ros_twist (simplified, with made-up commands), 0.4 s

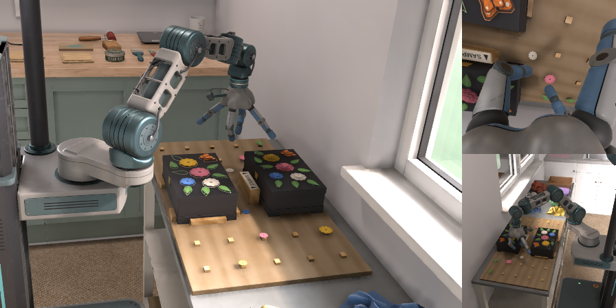R 540 187 141, 1 0 -100, 56 83 1, 41, tips 0 -30 158, 124 0 138, 0 30 158, -124 0 138. Base. Camera 45 -1431 837, 26 87 -42, 96 -26 7

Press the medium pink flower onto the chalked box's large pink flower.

twist: {linear: {x: 0.115, y: 0.105, z: -0.107}, angular: {x: -0.03, y: 0.02, z: 0.77}}
gripper: {position: 0.041}
thumb: {thumb_x: 0.000, thumb_y: 0.000, thumb_z: 0.000}
index: {index_x: 0.000, index_y: 0.000, index_z: 0.000}
middle: {middle_x: 0.000, middle_y: 0.000, middle_z: 0.000}
ring: {ring_x: 0.000, ring_y: 0.000, ring_z: 0.000}
cmd_vel: {linear: {x: 0.000, y: 0.000}, angular: {z: 0.000}}
